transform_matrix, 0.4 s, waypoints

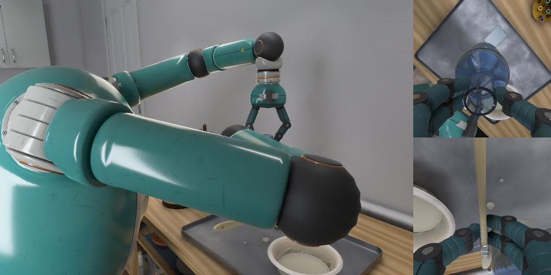R 426 -29 103, 36 26 -90, -31 94 15, 1, tips 0 -8 145, 12 10 146, -12 10 146. L 470 43 279, 0 0 -100, 94 -35 0, 26, tips 0 22 146, 12 -21 146, -12 -22 146. Base. Camera 160 -648 447, 21 96 -21, 98 -22 -3
right matrix: -0.880 -0.313 0.358 0.426 -0.227 0.938 0.262 -0.029 -0.418 0.149 -0.896 0.103; gripper: 0.001; thumb: 0.000 -0.008 0.145; index: 0.012 0.010 0.146; middle: -0.012 0.010 0.146
left matrix: 0.348 0.938 -0.003 0.470 0.938 -0.348 0.000 0.043 -0.001 -0.003 -1.000 0.279; gripper: 0.026; thumb: 0.000 0.022 0.146; index: 0.012 -0.021 0.146; middle: -0.012 -0.022 0.146
base: 0.000 0.000 0.000

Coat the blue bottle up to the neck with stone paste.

right matrix: -0.772 -0.370 0.516 0.412 -0.269 0.927 0.261 0.004 -0.575 0.063 -0.815 0.078; gripper: 0.000; thumb: 0.000 0.019 0.128; index: 0.012 -0.015 0.131; middle: -0.012 -0.013 0.134
left matrix: 0.323 0.946 -0.003 0.470 0.946 -0.323 0.001 0.043 0.000 -0.003 -1.000 0.280; gripper: 0.011; thumb: 0.000 -0.009 0.131; index: 0.012 0.004 0.135; middle: -0.012 0.002 0.137
